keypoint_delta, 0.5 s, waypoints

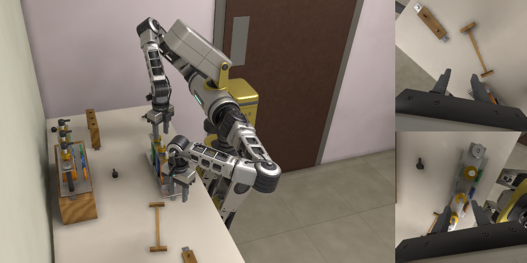R -119 926 1352, 0 100 0, 63 0 78, 47. L -35 961 1025, 0 100 0, -83 1 56, 47. Base. Camera 1983, 2 56 83, 100 -3 0

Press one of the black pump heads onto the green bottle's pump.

R459501595520500491484499512 L500500500 B500500500
